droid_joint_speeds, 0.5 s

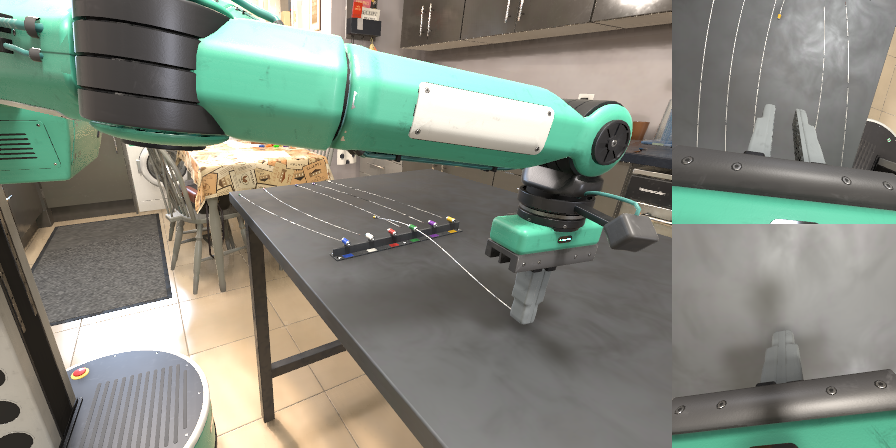R joints 85 54 -93 48 -87 82 89, 688 -619 875, -1 0 -100, -100 8 1, 0. L joints 119 21 -123 98 124 -37 165, 612 -24 1017, 15 -49 -86, -96 -29 0, 20. Torso joints 600. Camera 340 -855 1124, 35 86 -37, 93 -37 2

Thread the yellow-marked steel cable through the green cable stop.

[-0.05, 0.05, 0.04, -0.39, 0.04, 0.00, -0.31, 1.00, 0.00, 0.00, 0.00, 0.00, 0.00, 0.00, 0.00, 0.82, 0.000]
